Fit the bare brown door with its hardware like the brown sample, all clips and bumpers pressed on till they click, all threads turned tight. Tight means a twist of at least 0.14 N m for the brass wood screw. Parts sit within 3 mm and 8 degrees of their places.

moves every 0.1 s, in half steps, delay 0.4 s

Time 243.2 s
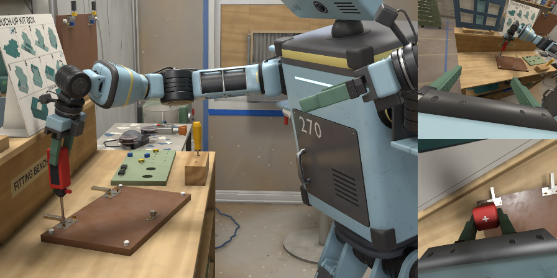C514 R401597586475596509533499594042e476555626 L540535455418540542546500589110e657539435

hold
hold
R497524501498498499500
R497520501498494499500
R497510501498494499500
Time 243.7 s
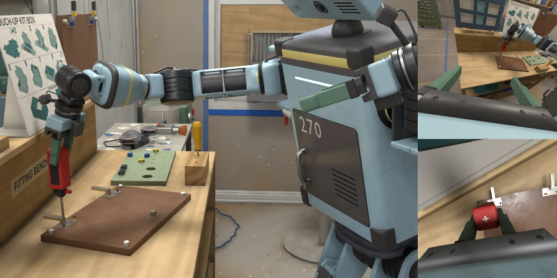C514 R401597586475596509532499595042e476555626 L540535455418540542546501589110e657539435

R497500501
R498490499
R500478500
R504466508
R510464520500502500500
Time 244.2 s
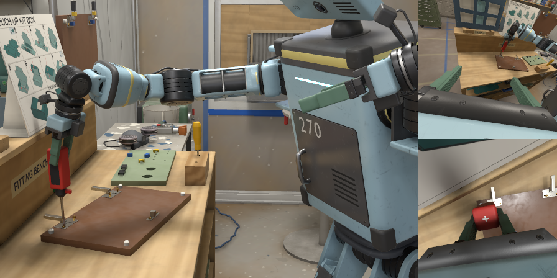C514 R401597586475596508530500596042e476555627 L539535455418540542546500589110e657539435

R516476539500504500500
R518492553500506500500e510498558
R516504547500506500500
R511506529
R506508513
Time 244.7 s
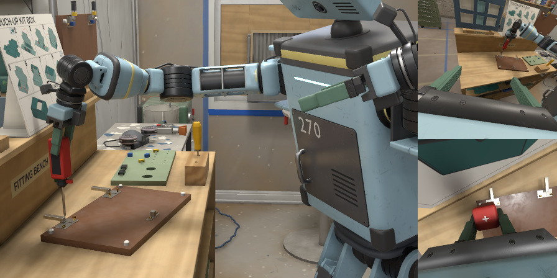C514 R402590589474596508530500595042e476553629 L539535455418540542546501589110e657539435

R503508503
R502506501
hold
R500502500
hold
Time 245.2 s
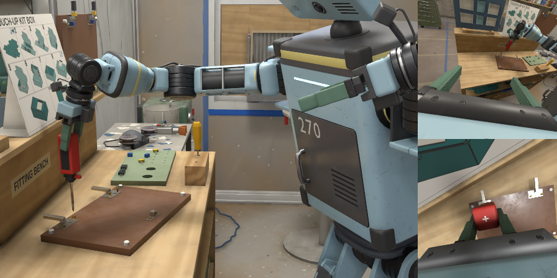C514 R405591598474596508533500594042e479554640 L539535455418540542546501589110e657539435

hold
hold
R502506501
R502510501
R500512500
R500510500
